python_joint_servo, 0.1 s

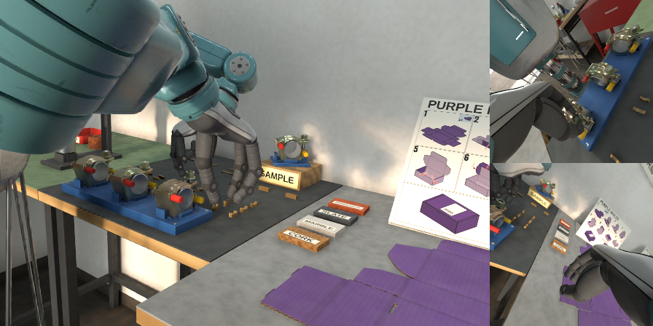R joints 40 53 -66 130 21 -74 63, 396 -180 147, 1 0 -100, 98 18 1, 16, tips 15 31 124, 21 62 125, 4 63 125. L joints 74 8 -97 48 110 -94 -132, 435 94 104, 1 0 -100, 98 17 1, 12, tips 15 -28 124, 16 -65 126, 7 -45 64. Torso joints 401. Base. Camera 181 -684 335, 42 87 -25, 90 -42 6
right.servo_j([0.703, 0.925, -1.147, 2.263, 0.374, -1.287, 1.092])
right.gripper.move(0.016)
right.move_thumb(0.015, 0.031, 0.124)
right.move_index(0.021, 0.062, 0.125)
right.move_middle(0.004, 0.063, 0.125)
left.servo_j([1.299, 0.134, -1.693, 0.831, 1.923, -1.642, -2.296])
left.gripper.move(0.012)
left.move_thumb(0.015, -0.028, 0.124)
left.move_index(0.016, -0.065, 0.126)
left.move_middle(0.007, -0.045, 0.064)
torso.move(0.401)
base.move(0.000, 0.000, 0.000)

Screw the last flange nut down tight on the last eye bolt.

right.servo_j([0.704, 0.926, -1.146, 2.265, 0.375, -1.289, 1.093])
right.gripper.move(0.017)
right.move_index(0.021, 0.063, 0.125)
left.servo_j([1.269, 0.333, -1.630, 1.063, 1.995, -1.385, -1.860])
left.gripper.move(0.014)
left.move_thumb(0.016, -0.026, 0.124)
left.move_index(0.016, -0.067, 0.125)
left.move_middle(0.007, -0.043, 0.072)
